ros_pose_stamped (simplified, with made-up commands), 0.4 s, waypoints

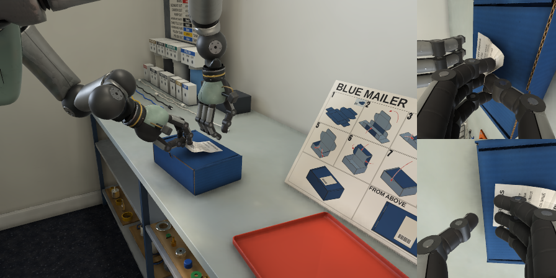R 578 -12 923, 11 1 -99, -99 -13 -11, 20, tips 0 -20 145, 23 18 146, 0 18 147, -23 18 147. L 468 -17 920, 82 11 -57, -56 -6 -82, 0, tips 0 6 144, 23 1 144, 0 -7 147, -23 3 144. Base. Camera 142 -783 1265, 43 82 -39, 89 -46 0
right_pose: {position: {x: 0.5776, y: -0.0116, z: 0.9230}, orientation: {x: -0.750, y: 0.659, z: -0.037, w: 0.038}}
right_gripper: {position: 0.0196}
right_thumb: {thumb_x: 0.0000, thumb_y: -0.0196, thumb_z: 0.1450}
right_index: {index_x: 0.0230, index_y: 0.0179, index_z: 0.1464}
right_middle: {middle_x: 0.0000, middle_y: 0.0177, middle_z: 0.1466}
right_ring: {ring_x: -0.0230, ring_y: 0.0179, ring_z: 0.1467}
left_pose: {position: {x: 0.4676, y: -0.0170, z: 0.9195}, orientation: {x: -0.662, y: 0.587, z: -0.304, w: 0.351}}
left_gripper: {position: 0.0000}
left_thumb: {thumb_x: 0.0000, thumb_y: 0.0055, thumb_z: 0.1441}
left_index: {index_x: 0.0230, index_y: 0.0011, index_z: 0.1440}
left_middle: {middle_x: 0.0000, middle_y: -0.0073, middle_z: 0.1469}
left_ring: {ring_x: -0.0230, ring_y: 0.0027, ring_z: 0.1438}
base: {forward: 0.0000, left: 0.0000, turn_left: 0.000}

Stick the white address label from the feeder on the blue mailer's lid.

right_pose: {position: {x: 0.5771, y: -0.0121, z: 0.9231}, orientation: {x: -0.750, y: 0.659, z: -0.037, w: 0.039}}
right_gripper: {position: 0.0198}
right_thumb: {thumb_x: 0.0000, thumb_y: -0.0202, thumb_z: 0.1445}
right_index: {index_x: 0.0230, index_y: 0.0187, index_z: 0.1462}
right_middle: {middle_x: 0.0000, middle_y: 0.0173, middle_z: 0.1472}
right_ring: {ring_x: -0.0230, ring_y: 0.0183, ring_z: 0.1460}
left_pose: {position: {x: 0.4681, y: -0.0179, z: 0.9226}, orientation: {x: -0.662, y: 0.587, z: -0.305, w: 0.352}}
left_thumb: {thumb_x: 0.0000, thumb_y: -0.0007, thumb_z: 0.1414}
left_index: {index_x: 0.0230, index_y: -0.0005, index_z: 0.1439}
left_middle: {middle_x: 0.0000, middle_y: 0.0086, middle_z: 0.1390}
left_ring: {ring_x: -0.0230, ring_y: 0.0020, ring_z: 0.1428}
base: {forward: -0.0003, left: 0.0000, turn_left: 0.000}
